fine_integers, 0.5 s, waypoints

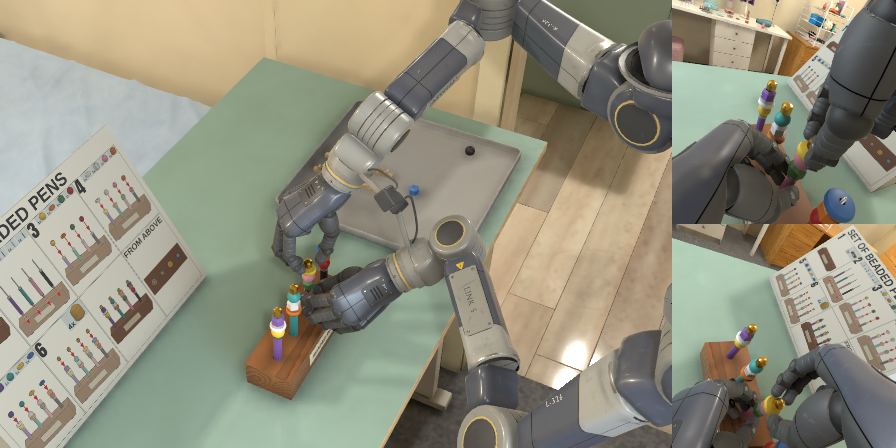R 540 -86 156, -2 -1 -100, 90 44 -2, 16, tips 15 31 124, 24 63 126, 7 62 125, -10 40 63, -22 40 57. L 538 -80 86, 74 -36 -58, -43 -90 0, 6, tips 15 -37 124, 21 -58 125, 4 -58 126, -12 -53 122, -27 -54 109. Base. Camera 393 808 1111, 9 -71 -70, -99 -12 0
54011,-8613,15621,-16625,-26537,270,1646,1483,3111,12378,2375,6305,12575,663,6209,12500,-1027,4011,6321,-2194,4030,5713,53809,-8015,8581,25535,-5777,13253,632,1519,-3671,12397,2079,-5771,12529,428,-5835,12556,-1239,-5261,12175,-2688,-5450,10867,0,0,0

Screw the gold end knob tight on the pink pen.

54312,-8591,15737,-5403,-30884,184,1658,1483,3111,12478,2375,6199,12574,661,6145,12498,-1027,4011,6521,-2107,3926,5922,53820,-8046,8604,25520,-5764,13257,0,1700,-4946,11951,1976,-4862,12146,471,-5387,12439,-1239,-5285,12172,-2714,-5536,10871,-14,-16,-2
